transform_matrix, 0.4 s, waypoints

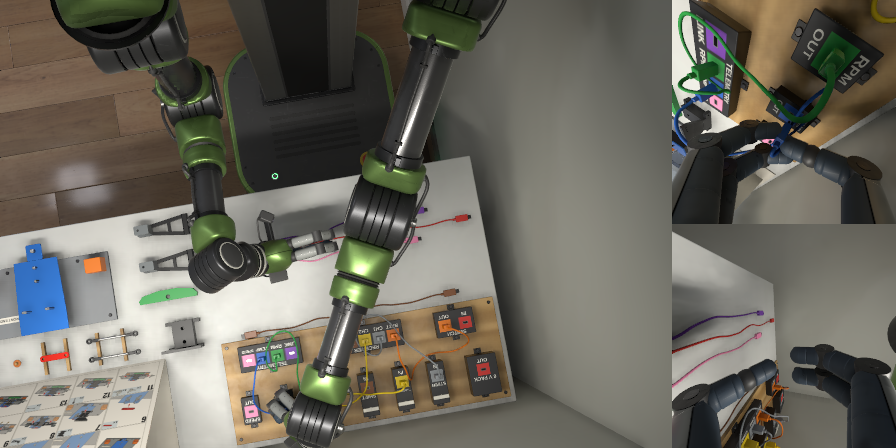R 398 -8 114, -7 97 -25, -7 25 97, 13, tips 0 -16 129, 12 15 130, -12 15 131. L 695 -165 47, -19 -44 -88, 87 33 -36, 0, tips 0 5 126, 12 -11 132, -12 3 127. Base. Camera 461 -22 1401, -7 2 -100, 18 98 0
right matrix: -0.995 -0.071 -0.070 0.398 -0.086 0.246 0.965 -0.008 -0.052 0.967 -0.251 0.114; gripper: 0.013; thumb: 0.000 -0.016 0.129; index: 0.012 0.015 0.130; middle: -0.012 0.015 0.131
left matrix: -0.448 0.873 -0.193 0.695 0.836 0.332 -0.437 -0.165 -0.317 -0.357 -0.879 0.047; gripper: 0.000; thumb: 0.000 0.005 0.126; index: 0.012 -0.011 0.132; middle: -0.012 0.003 0.127
base: 0.000 0.000 0.000

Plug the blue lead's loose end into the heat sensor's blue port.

right matrix: -0.995 -0.072 -0.070 0.398 -0.086 0.246 0.966 -0.008 -0.052 0.967 -0.251 0.114; gripper: 0.014; index: 0.012 0.015 0.131
left matrix: -0.448 0.873 -0.192 0.700 0.836 0.333 -0.436 -0.170 -0.317 -0.356 -0.879 0.042; thumb: 0.000 -0.010 0.115; index: 0.012 0.009 0.120; middle: -0.012 0.012 0.121
